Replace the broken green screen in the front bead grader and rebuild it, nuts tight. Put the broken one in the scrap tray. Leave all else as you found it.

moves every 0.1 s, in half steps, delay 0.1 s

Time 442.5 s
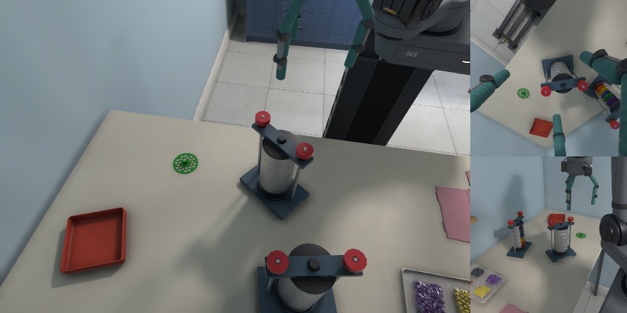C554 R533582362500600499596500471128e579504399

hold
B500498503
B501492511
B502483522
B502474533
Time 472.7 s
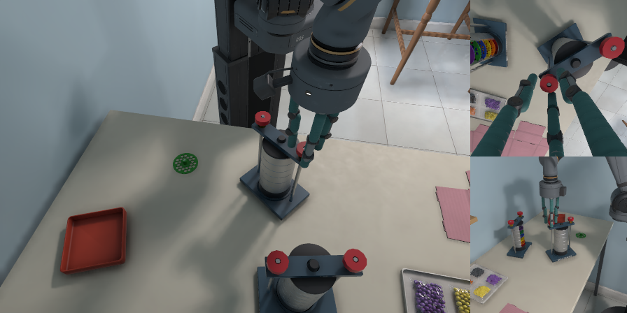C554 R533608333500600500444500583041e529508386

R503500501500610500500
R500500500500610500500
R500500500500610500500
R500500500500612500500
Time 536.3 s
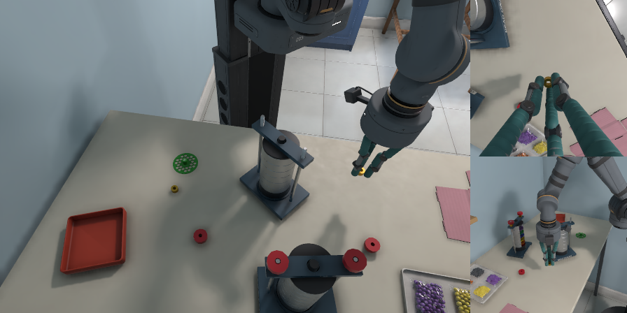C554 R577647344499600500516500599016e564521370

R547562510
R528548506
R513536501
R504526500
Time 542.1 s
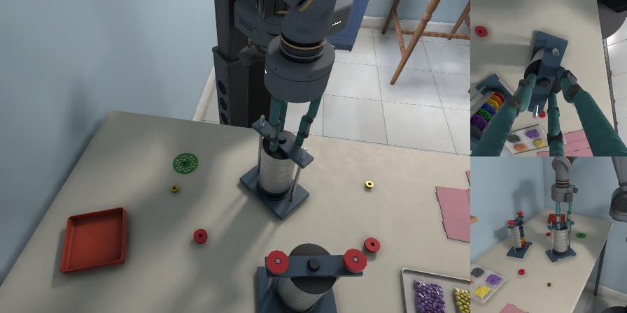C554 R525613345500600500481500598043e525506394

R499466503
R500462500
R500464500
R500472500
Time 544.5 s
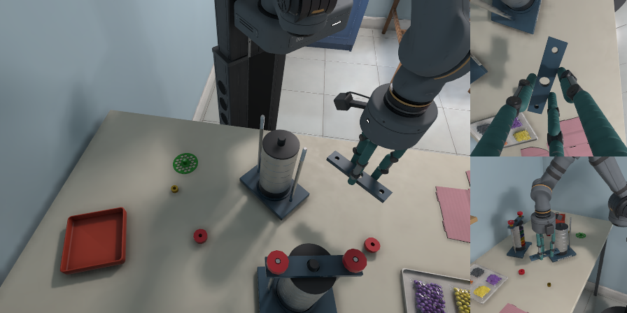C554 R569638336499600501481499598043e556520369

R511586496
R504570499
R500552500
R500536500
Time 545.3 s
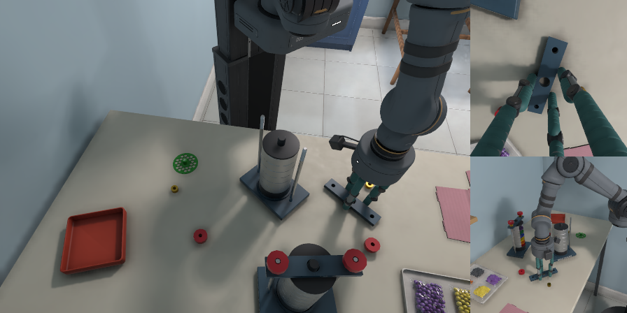C554 R571661335500600500481500598043e561533358

hold
hold
R499500498
hold
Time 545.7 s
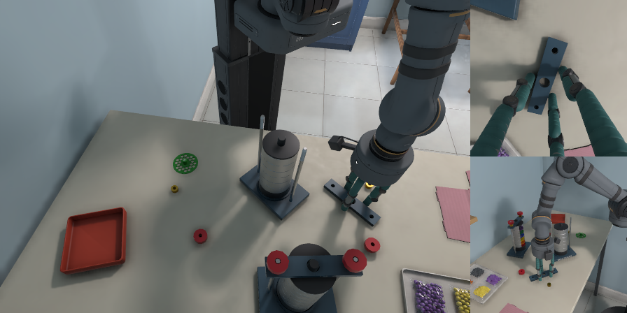C554 R571661335500600500481500598058e561533358

hold
hold
hold
R500486500
R500466500
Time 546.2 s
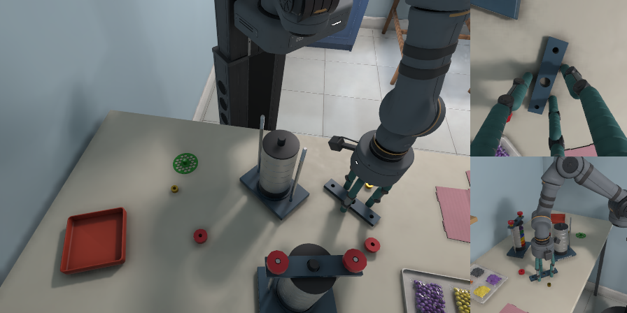C554 R571661335500600500481500598059e561533359

R498442501
R496424501500500500507
R494406502
R491392504500500500513
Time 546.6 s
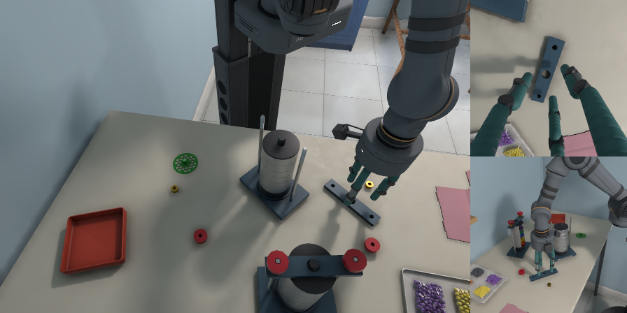C554 R571647335500600499481501598060e557522367

R484384504
R476386505503500501507
R462392506
R445398509503500501508
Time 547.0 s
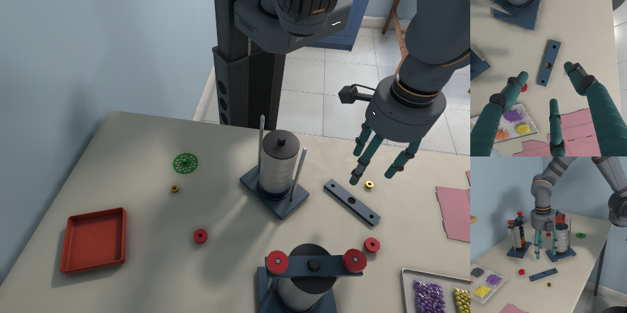C554 R567622336500600499481501598077e548511382

R426410514
R410426518503502501508
R398446519
R391464519500500500506
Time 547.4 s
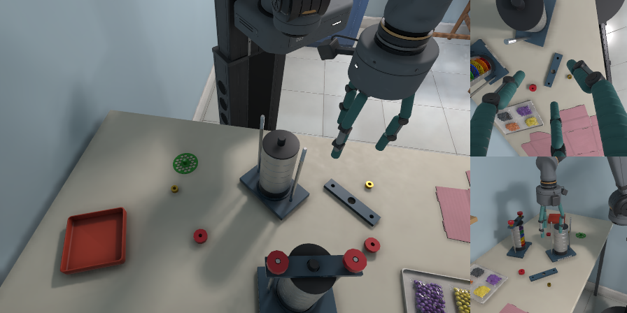C554 R550604339500600499481501598088e536506393

R394484520
R402500519503500501500
R426518514
R452530508
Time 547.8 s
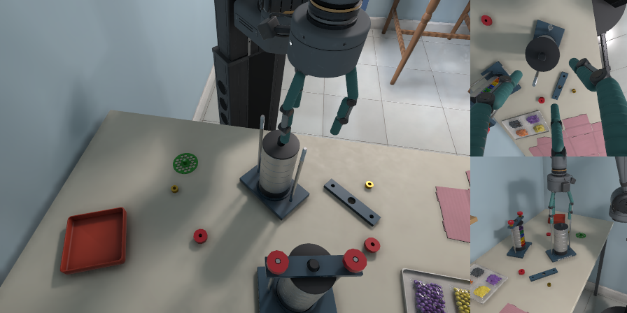C554 R527602343501600500481500598093e526505398

R475534503
R492530501
R500516500
hold
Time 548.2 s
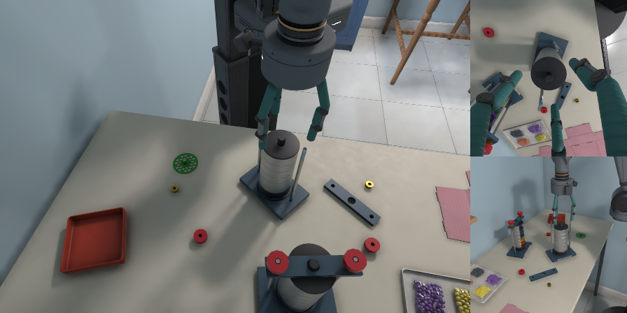C554 R523608344500600500481500598093e524505395

R500500500
hold
R500502500
R502516499
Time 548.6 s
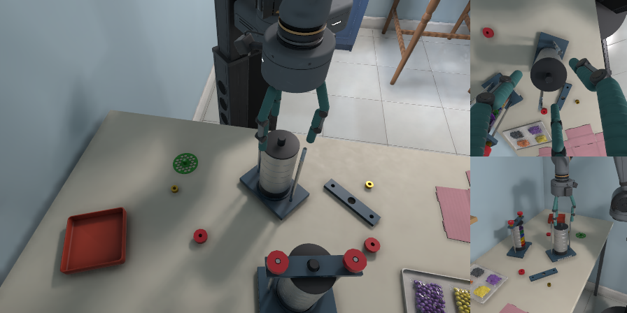C554 R523608344500600500481500598093e525505395

R502530499
R502542499
R499546498
R500540500
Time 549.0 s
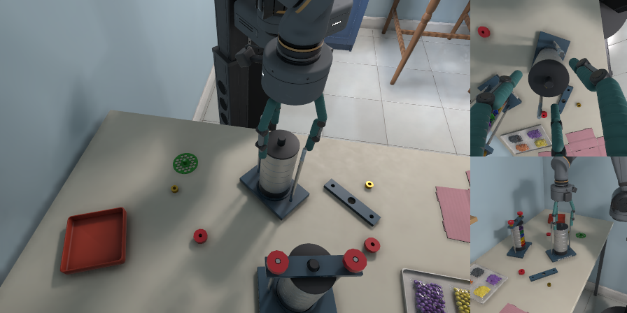C554 R524618343500600500481500598093e525507390

R500528500
R500514500
hold
hold
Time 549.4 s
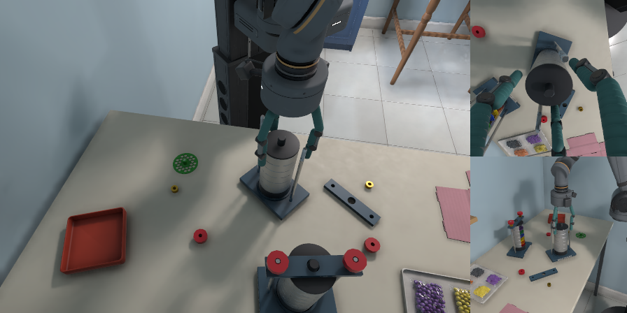C554 R524620343500600500481500598093e525508388

R501500502500500500471
hold
R500500500
hold
hold
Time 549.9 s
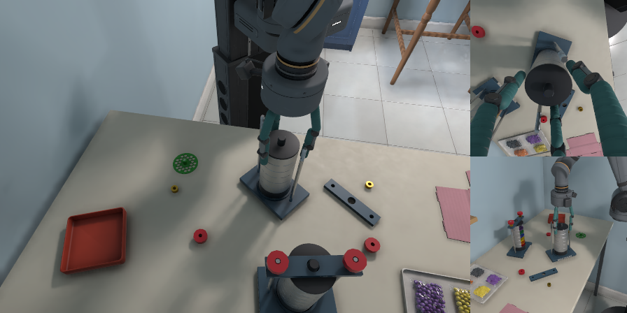C554 R524620343500600500481500598076e525508388

hold
hold
hold
R500498500
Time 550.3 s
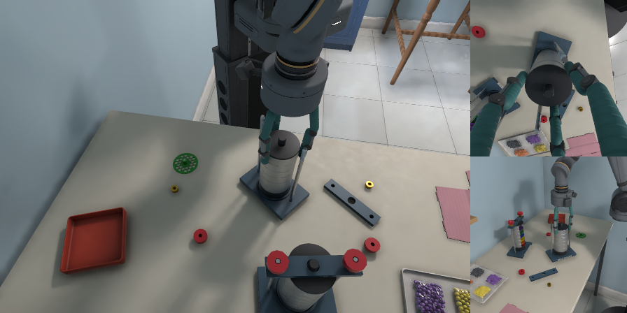C554 R524620343500600500481500598074e525508388

R500490500
R500478500
R500466500
R500458500
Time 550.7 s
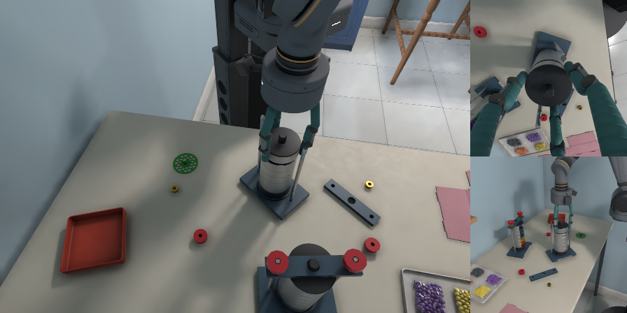C554 R524616343500600500481500598074e525507391

R500446500
R500438500
R500448500
R500464500
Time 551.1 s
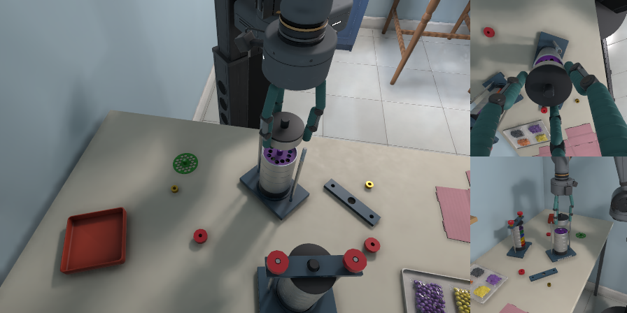C554 R524603344500600500481500598074e525505397

R500482500
hold
hold
R497488499
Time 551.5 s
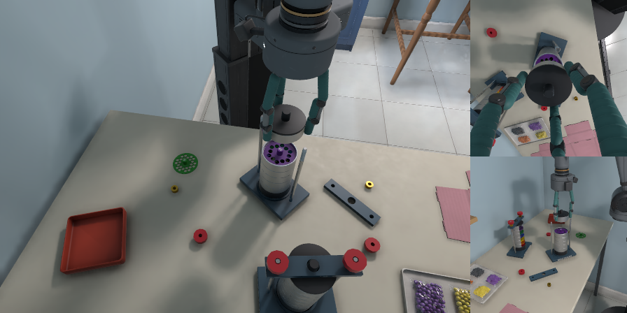C554 R524602344500600500481500598074e525505398

R495478498
R483478496
R470486495
R453504490
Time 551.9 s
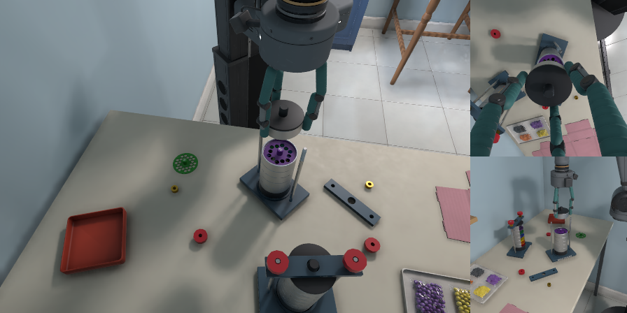C554 R519598342500600500481500598074e523505399

R442522488
R430540487
R423554485
R421566486
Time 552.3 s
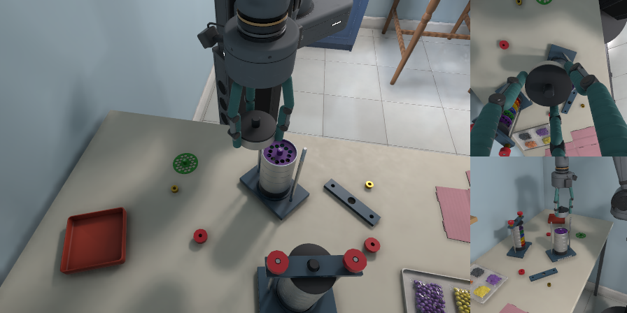C554 R506606340500600501481499598074e515507392

R421574484
R423580485
R428586485
R437590488
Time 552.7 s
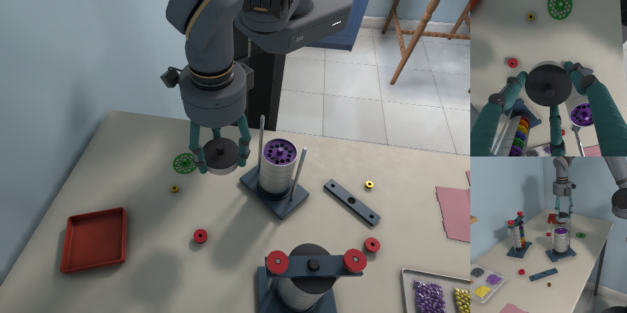C554 R489624336500600501481499598074e504514380

R446594489
R460596490
R476592492
R488580496
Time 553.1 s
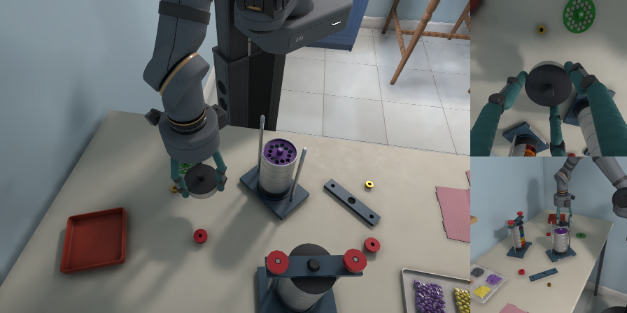C554 R479647335500600501481499598074e494525369

R495566498498500501500
R497548499
R500534500
R500524500
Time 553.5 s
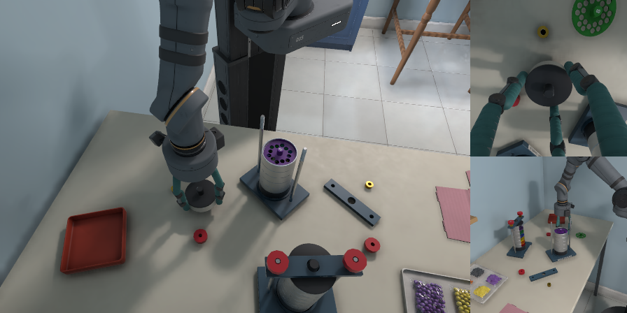C554 R479657334500600500481500598074e491533364

R500516500
R500508500
R502502499500500500516
hold
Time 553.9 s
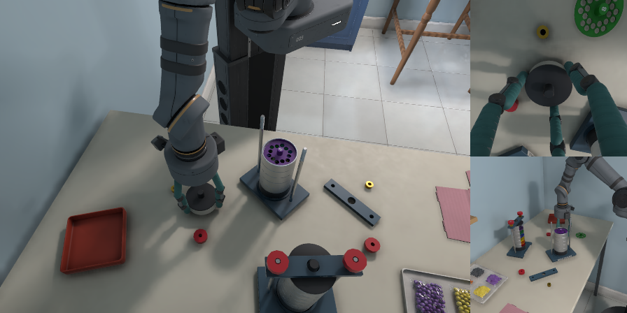C554 R479659334500600500481500598079e491534363

hold
R500500500
hold
hold
R500486500
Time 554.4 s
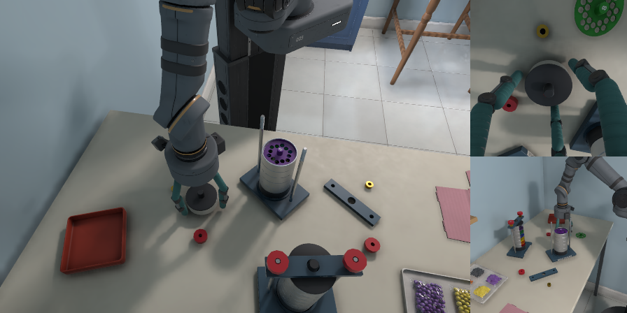C554 R479659334500600500481500598090e491534363

R500468500
R501448502
R505432502500500500489
R517416504
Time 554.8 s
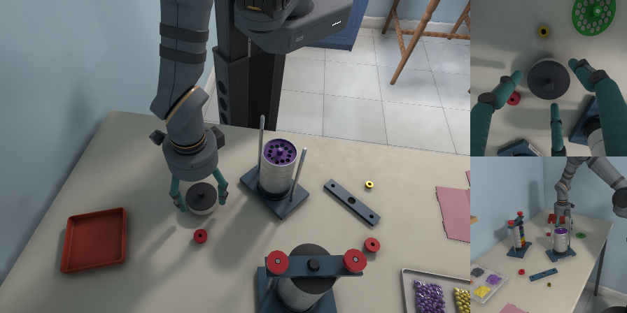C554 R479648334500600499481500598090e493527368

R533406508500500500478
R551404510
R565406513502500499479
R572412515
